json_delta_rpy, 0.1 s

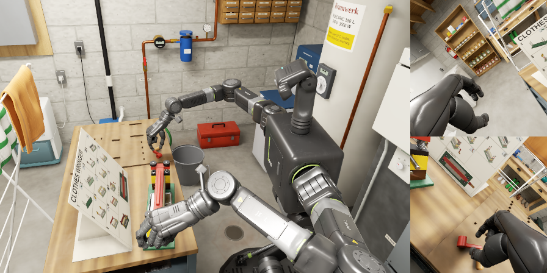R 531 -393 57, -2 4 -100, 92 39 0, 12, tips 15 28 124, 15 66 126, 7 43 71, -10 41 63, -21 40 56. L 497 328 273, 33 7 -94, -92 -18 -34, 34, tips 15 -22 124, 24 -71 125, 6 -71 125, -10 -40 66, -21 -39 59. Base. Camera 443 807 881, -10 -84 -54, -99 10 3

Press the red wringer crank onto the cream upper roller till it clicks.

{"right": {"position": {"x": -1.0, "y": 2.0, "z": 1.5}, "rotation": {"roll": 0.9, "pitch": 0.4, "yaw": -5.9}, "grip": 0.19, "thumb": {"thumb_x": 0.0, "thumb_y": -1.6, "thumb_z": 0.0}, "index": {"index_x": 0.0, "index_y": 1.5, "index_z": 0.0}, "ring": {"ring_x": 0.0, "ring_y": 0.1, "ring_z": 1.0}}}
